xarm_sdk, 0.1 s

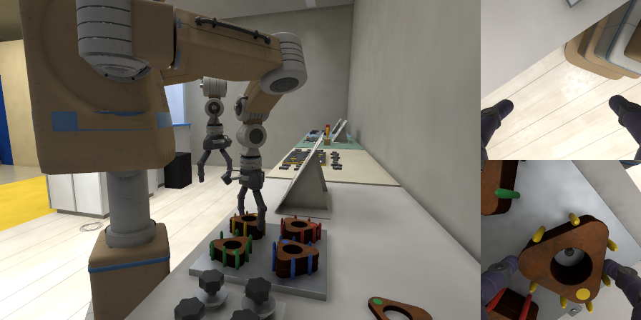R 321 -51 60, 0 0 -100, -15 99 0, 86, tips 0 -52 146, 0 51 147. L 277 186 136, 0 0 -100, -92 -40 0, 102, tips 0 60 146, 0 -59 147. Base. Camera 66 -735 352, 31 94 -17, 95 -31 0
right.set_servo_cartesian([320.5, -51.0, 59.6, -180.0, -0.1, -171.3])
right.set_gripper_position(582)
right.move_thumb(0.0, -52.0, 146.0)
right.move_index(0.0, 51.0, 146.9)
left.set_servo_cartesian([276.9, 185.5, 135.6, 179.9, -0.2, -66.5])
left.set_gripper_position(688)
left.move_thumb(0.0, 59.5, 146.1)
left.move_index(0.0, -59.1, 146.7)
base.move(0.0, 0.0, 0.0)

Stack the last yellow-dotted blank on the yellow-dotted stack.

right.set_servo_cartesian([320.4, -50.9, 59.4, -179.9, -0.1, -171.3])
right.set_gripper_position(638)
right.move_thumb(0.0, -57.3, 146.1)
right.move_index(0.0, 56.4, 146.8)
left.set_servo_cartesian([277.0, 185.4, 135.6, 179.9, -0.1, -66.5])
left.move_thumb(0.0, 60.0, 146.1)
left.move_index(0.0, -60.0, 146.6)
base.move(0.0, -0.1, 0.0)
